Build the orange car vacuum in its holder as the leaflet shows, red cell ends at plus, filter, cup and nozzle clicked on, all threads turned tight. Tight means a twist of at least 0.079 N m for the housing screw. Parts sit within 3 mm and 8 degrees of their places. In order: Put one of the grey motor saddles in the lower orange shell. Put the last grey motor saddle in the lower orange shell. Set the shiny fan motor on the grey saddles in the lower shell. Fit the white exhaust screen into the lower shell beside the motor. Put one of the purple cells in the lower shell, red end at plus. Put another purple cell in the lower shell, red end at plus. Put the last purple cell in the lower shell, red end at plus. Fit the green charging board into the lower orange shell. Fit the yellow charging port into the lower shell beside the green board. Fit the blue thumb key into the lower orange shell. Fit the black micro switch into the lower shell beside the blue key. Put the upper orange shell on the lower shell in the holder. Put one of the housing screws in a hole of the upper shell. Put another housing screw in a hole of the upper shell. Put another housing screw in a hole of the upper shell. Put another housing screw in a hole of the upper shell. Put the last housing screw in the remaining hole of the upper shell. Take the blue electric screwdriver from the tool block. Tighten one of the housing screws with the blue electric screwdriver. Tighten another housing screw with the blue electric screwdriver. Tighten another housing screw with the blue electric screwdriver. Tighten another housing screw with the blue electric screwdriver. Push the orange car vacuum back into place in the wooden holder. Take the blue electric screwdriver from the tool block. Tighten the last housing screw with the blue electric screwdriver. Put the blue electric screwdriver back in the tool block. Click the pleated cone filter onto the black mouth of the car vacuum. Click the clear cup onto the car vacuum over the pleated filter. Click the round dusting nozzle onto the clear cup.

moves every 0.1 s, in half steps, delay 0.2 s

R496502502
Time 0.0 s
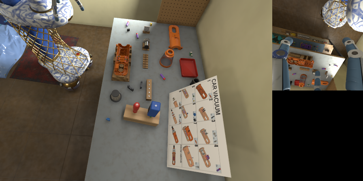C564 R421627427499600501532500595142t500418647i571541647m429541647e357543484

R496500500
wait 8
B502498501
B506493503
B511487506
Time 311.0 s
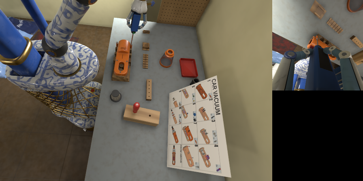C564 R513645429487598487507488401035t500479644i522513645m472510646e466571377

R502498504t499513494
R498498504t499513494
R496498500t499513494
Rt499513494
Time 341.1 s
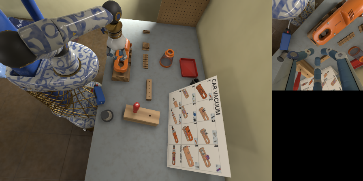C564 R492649372508600501596492528022t500480647i516510647m484509647e428579316

hold
hold
hold
hold
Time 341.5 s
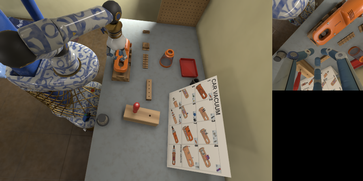C564 R492649372508600501596492528023t500480647i516510647m483510647e428579316

hold
hold
hold
hold
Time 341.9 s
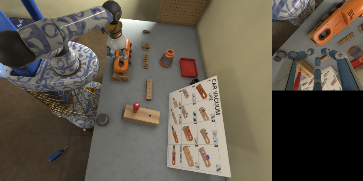C564 R492649372508600501596492528023t500480647i516510647m483510647e428579316

hold
hold
hold
hold
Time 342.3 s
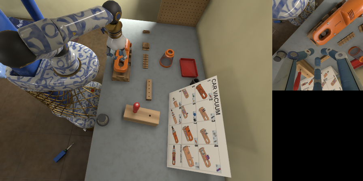C564 R492649372508600501596492528023t500480647i516510647m483510647e428579316

hold
hold
R500502500i501500500
R502510498500498500500t500494500i506503500m495503500
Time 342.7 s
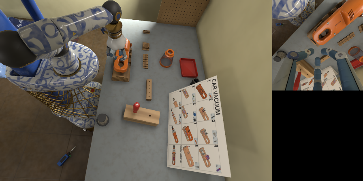C564 R492649372508600501596492528023t500480647i516510647m483510647e428579316

R502520498500496502500t500489500i510506500m490506500
R504534498498494504500t500484500i514508500m486508500
R504548496498490504500t500482500i516509500m484509500
R504554496499484506500t500486500i513508500m487508500
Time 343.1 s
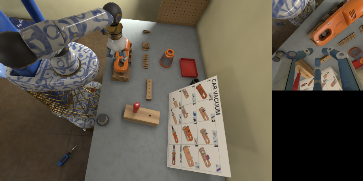C564 R493651372508600502595492530032t500475647i521512647m479512647e429580316

R505554493499482506500i509505500
R506554495499484506500e533522492
R504550496498486504500m498501500e531522492
R504538496498490502500e524516495
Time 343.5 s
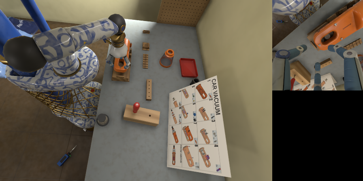C564 R494663371503600501592497539068t500457647i536521647m464521647e435583315

R502528498
R502526498
R500530496500500500500
R500530496
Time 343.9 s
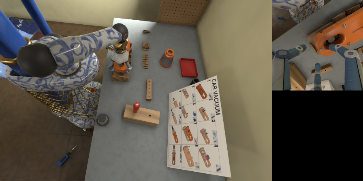C564 R494672370500600500589500546071t500456647i538522647m462522647e441586313

R499526494
R499518492
R499512490
R501508488
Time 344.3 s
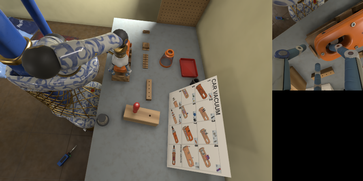C564 R494678370500600500589500546071t500456647i538522647m462522647e442588313

R501504488
R501502488
R501502490
R501502490e497508492
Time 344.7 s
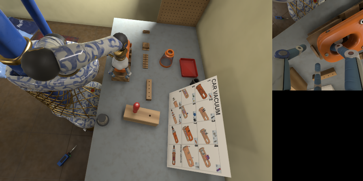C564 R494680367500600500589500546072t500456647i539522647m462522647e442589312

R501500490i498499500
R501500488i497498499
R501502490
R501500492i497498499
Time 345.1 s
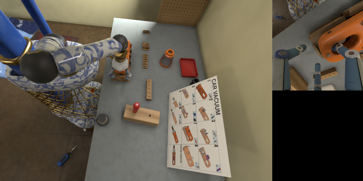C564 R495681365500600500589500546073t500456647i540523647m462522647e441590310

R501500494i499499500
R501500494i499500500
R499500492
hold
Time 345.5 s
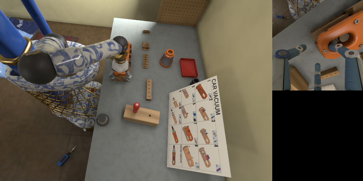C564 R495681363500600500589500546072t500456647i539522646m462522647e439590310

Ri496499500
Ri495498500
hold
Ri494497500
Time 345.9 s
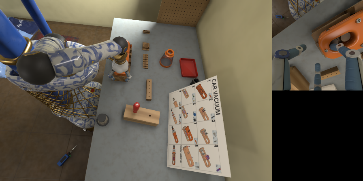C564 R495681362500600500589500546074t500456647i541523646m462522647e439591309

Ri493497500
R500500500
R501498506i492497500
R501494510
R502484514i493497499
